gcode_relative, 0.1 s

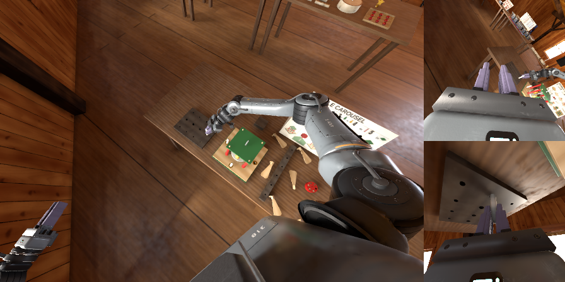R 532 -230 69, 24 44 -86, -88 47 -1, 13. L 495 443 309, 73 -61 -31, -44 -76 47, 24. Base. Head -35 69. Camera 206 -32 873, 30 -21 -93, -57 -82 0

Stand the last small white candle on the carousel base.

T1 G91 G1 X-1.0 Y-2.9 Z20.3 A-0.1 B-0.1 C-0.8 S8.9
